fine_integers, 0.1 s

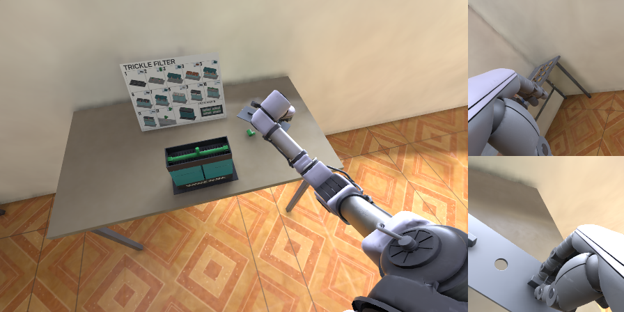R 489 -595 912, 0 0 -100, 20 -98 0, 2, tips 14 39 124, 21 56 125, 5 55 125, -12 42 56, -28 39 51. L 499 409 1069, 29 21 -93, -91 -25 -34, 96, tips 15 12 123, 26 -105 124, 5 -106 125, -16 -106 122, -40 -102 103. Base. Head -46 57. Camera 207 -50 1576, 37 -39 -84, -72 -70 0
48903,-59522,91211,31234,3115,22,171,1413,3879,12418,2119,5564,12514,500,5535,12518,-1170,4217,5630,-2752,3912,5105,49948,40890,106937,-22383,16627,-1528,9600,1504,1199,12308,2592,-10543,12443,500,-10620,12530,-1612,-10633,12168,-3972,-10202,10318,0,0,0,-8009,10005

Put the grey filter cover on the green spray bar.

49179,-59593,91396,31232,3123,105,0,1961,7371,10561,1926,3763,11668,500,3774,11555,-1146,4137,5679,-2729,3920,5097,50175,40875,107012,-22378,16610,-1531,9600,1501,1195,12309,2592,-10540,12445,500,-10617,12531,-1612,-10633,12168,-3972,-10201,10319,-2544,-146,177,-8002,10005
